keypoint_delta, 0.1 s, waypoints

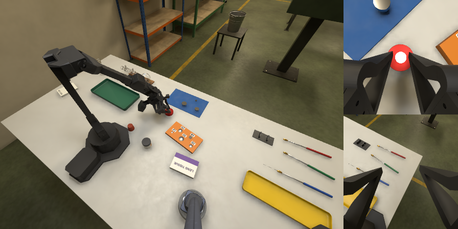R 672 438 94, 10 69 72, 99 -13 -2, 66. L -19 637 522, 51 86 6, 18 -4 -98, 28. Camera 661, 0 79 61, 100 0 0

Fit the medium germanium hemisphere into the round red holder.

R500500500 L500500500500500504501500495
